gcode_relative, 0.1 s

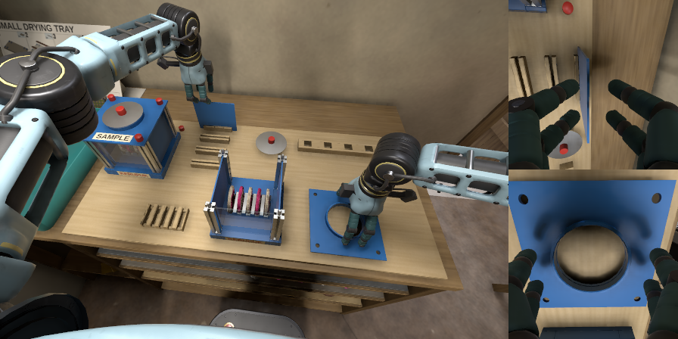R 395 -195 932, -1 0 -100, -100 -1 1, 112, tips 19 -64 131, 19 64 131, -19 64 131, -19 -64 131. L 693 235 1028, 26 1 -96, 96 2 26, 28, tips 19 22 131, 19 -22 131, -19 -22 131, -19 22 131. Base. Head 7 54. Camera 127 9 1456, 58 7 -81, 13 -99 0

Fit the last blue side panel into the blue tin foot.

T2 G91 G1 X0.2 Y-1.4 Z-7.7 A0.0 B0.0 C0.0 S22.2
T2 M100 (thumb) 0.0 -4.1 0.2
T2 M100 (index) 0.0 4.8 0.1
T2 M100 (middle) 0.0 4.9 0.0
T2 M100 (ring) 0.0 -4.7 0.1
